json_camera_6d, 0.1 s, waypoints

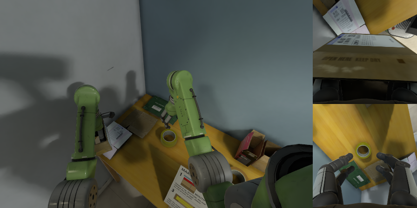R 86 87 709, 0 68 73, -91 31 -29, 55, tips 18 -36 147, 18 36 147, -18 36 146, -18 -35 146. L -284 150 674, -16 70 70, 41 69 -60, 106, tips 19 62 149, 18 -60 152, -18 -60 152, -18 62 151. Base. Camera 836, 0 -69 -73
{"right": {"position": [0.086, 0.087, 0.709], "rotation": [0.420, 0.663, -0.620, -0.907, 0.307, -0.287], "gripper": 0.055, "thumb": [0.018, -0.036, 0.147], "index": [0.018, 0.036, 0.147], "middle": [-0.018, 0.036, 0.146], "ring": [-0.018, -0.035, 0.146]}, "left": {"position": [-0.284, 0.150, 0.674], "rotation": [0.897, -0.189, 0.400, 0.412, 0.689, -0.597], "gripper": 0.106, "thumb": [0.019, 0.062, 0.149], "index": [0.018, -0.060, 0.152], "middle": [-0.018, -0.060, 0.152], "ring": [-0.018, 0.062, 0.151]}, "base": [0.000, 0.000, 0.000]}

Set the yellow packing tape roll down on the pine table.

{"right": {"position": [0.086, 0.086, 0.709], "rotation": [0.422, 0.661, -0.620, -0.907, 0.308, -0.288], "gripper": 0.055, "thumb": [0.018, -0.036, 0.147], "index": [0.018, 0.036, 0.147], "middle": [-0.018, 0.037, 0.146], "ring": [-0.018, -0.036, 0.146]}, "left": {"position": [-0.284, 0.149, 0.674], "rotation": [0.897, -0.189, 0.400, 0.412, 0.689, -0.597], "gripper": 0.126, "thumb": [0.017, 0.091, 0.137], "index": [0.018, -0.111, 0.120], "middle": [-0.018, -0.110, 0.121], "ring": [-0.018, 0.111, 0.120]}, "base": [0.001, 0.001, -0.018]}
